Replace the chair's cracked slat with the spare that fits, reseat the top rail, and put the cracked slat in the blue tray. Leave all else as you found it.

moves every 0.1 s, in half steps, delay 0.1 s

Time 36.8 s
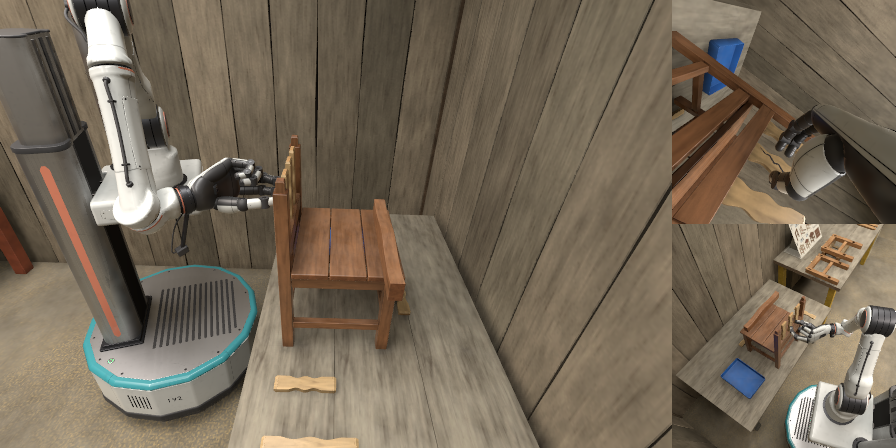C532 R468599440600500499501500600037t522537677i534595678m509596678r486557593l470556584e383505455

R519498501
hold
hold
hold
Rt500503500i500496500m500498500
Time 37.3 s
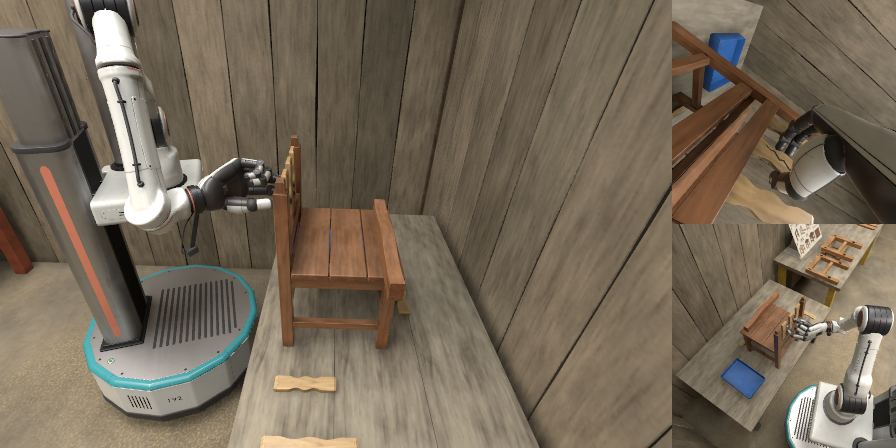C532 R473599439600500499501500600037t522537677i534595678m509596678r486557593l470556584e385505455

Rt500505500i500494500m500496500
Rt500505500i500494500m500496500
Rt499500500i500499500m500496501
Rt500503499i499497499m500499500
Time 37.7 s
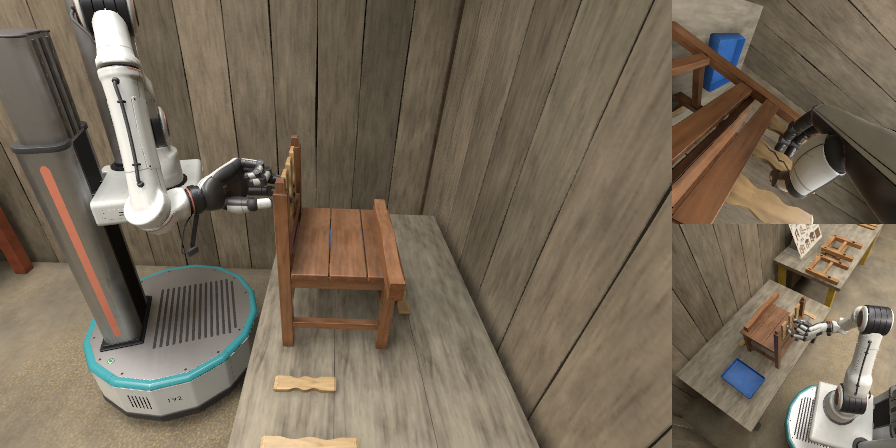C532 R473599440600500499501500600031t522540677i534591679m509593678r486557593l470556584e385505455

Rt500510497i499494498m500497498r500500497l500500498
Rt501517496i499492498m500495497r500500496l500500496
Rt501517496i499491498m500494498r500500496l501500496
Rm500493498r500500496l501501496
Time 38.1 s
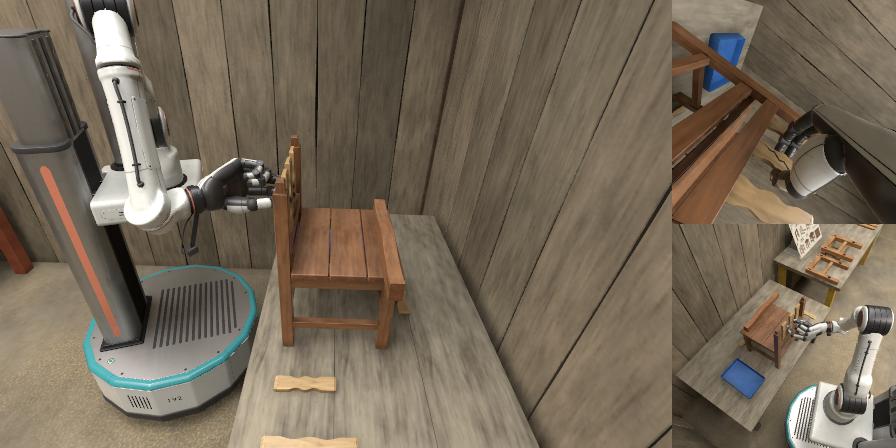C532 R473599440600500499501500600029t522542676i534591678m509592677r486557590l470556581e385505455

R499488502r500500496l501501496
R499476502r500501496
R499468502r500501496l500501497
R500468500
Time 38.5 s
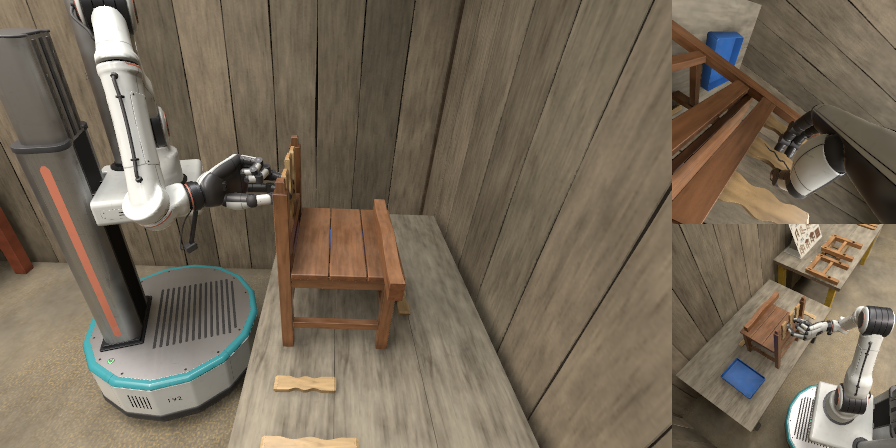C532 R472595440600500499501500600028t522542676i534591678m509592678r486557585l470557577e384504457

R500468500r499501496l500501497
R499472502
R500484503500500497500r499501497l500501497
R500494503
